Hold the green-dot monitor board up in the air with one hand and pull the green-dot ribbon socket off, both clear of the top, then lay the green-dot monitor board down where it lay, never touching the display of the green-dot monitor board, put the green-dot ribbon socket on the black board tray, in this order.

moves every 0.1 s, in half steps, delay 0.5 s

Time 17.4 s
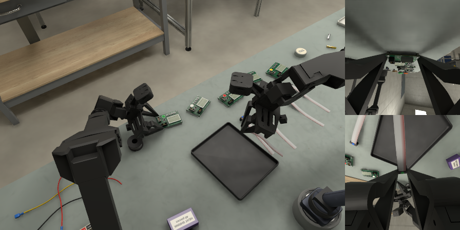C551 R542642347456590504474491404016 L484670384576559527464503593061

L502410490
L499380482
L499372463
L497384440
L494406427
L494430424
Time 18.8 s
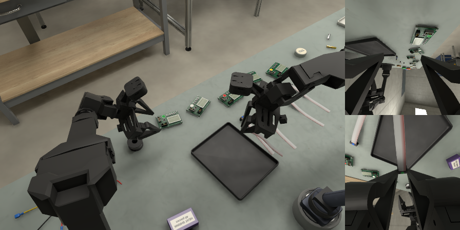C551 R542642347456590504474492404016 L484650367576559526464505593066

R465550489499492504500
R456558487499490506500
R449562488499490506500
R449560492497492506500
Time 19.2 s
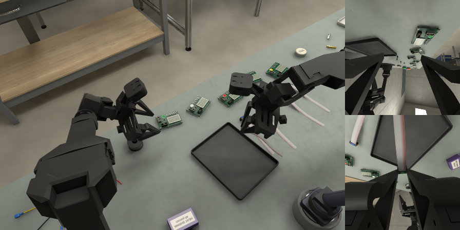C551 R541644347456590504474492404016 L484650367576559526464505593066

R452554495497492506500
R459544500
R465536501
R473524501
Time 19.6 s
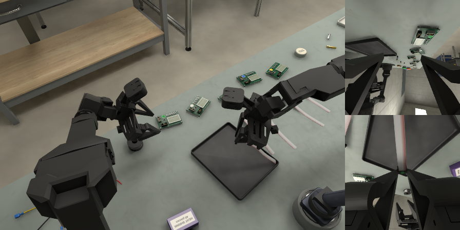C551 R537655346457590503478493403016 L484650367576559526464505593066

R478512500
R482498499
hold
hold
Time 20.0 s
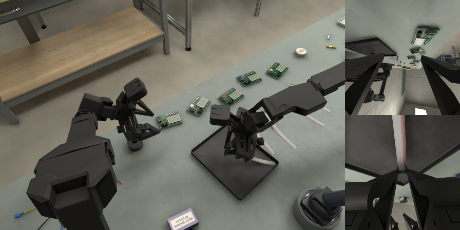C551 R532667345457590501482492402016 L484650367576559526465505593066

R490494500499500504500
R490494500499500504524
hold
R492490500
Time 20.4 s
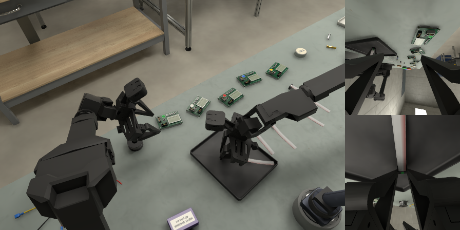C551 R530671345456590500483492402016 L484650367576559526465505593066

hold
hold
hold
R492478500
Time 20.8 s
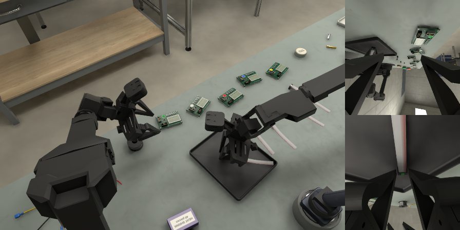C551 R530672345457590500483492402030 L484650367576559526465505593066

R494442501
R495402503
R503364505
R513334507
R534334513
R553350518
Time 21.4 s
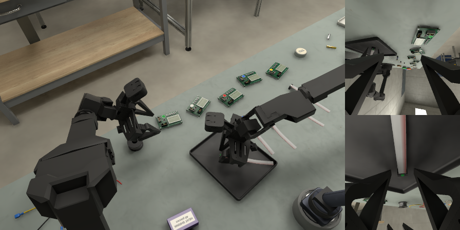C551 R530672345457590500483492402040 L484650367576559526465505593066

R567380521
R563406520
R546432515
R525450509
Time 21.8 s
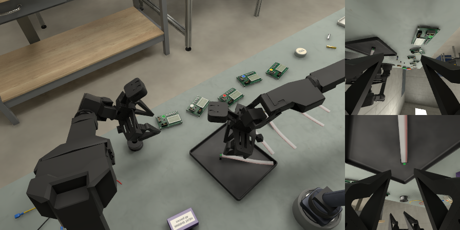C551 R533657346458591501483493402040 L484650367576559526465505593066

hold
hold
hold
hold
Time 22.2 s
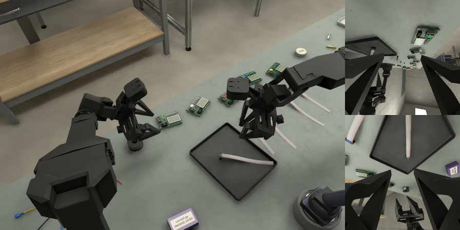C551 R543645349457590500482492402040 L484650367576559526465505593066

hold
hold
hold
hold
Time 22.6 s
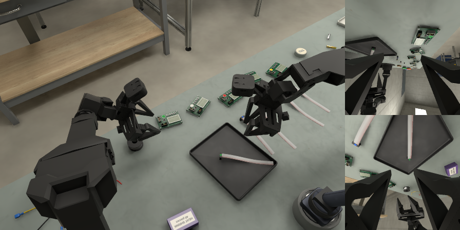C551 R544644349457590501482492402040 L484650367576559526465505593066

hold
hold
hold
hold
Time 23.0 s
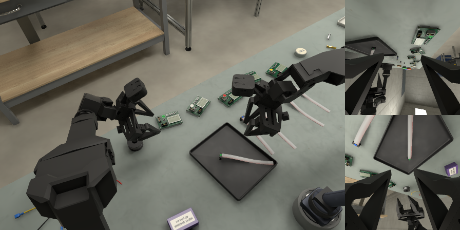C551 R544644349457590501482492402040 L484650367576559526465505593066

hold
hold
hold
hold
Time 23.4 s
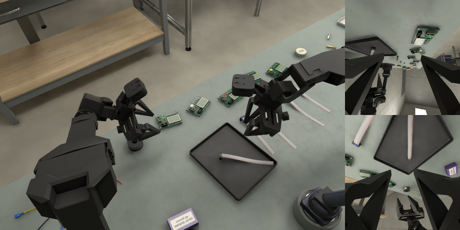C551 R544644349457590501482492402040 L484650367576559526465505593066

done
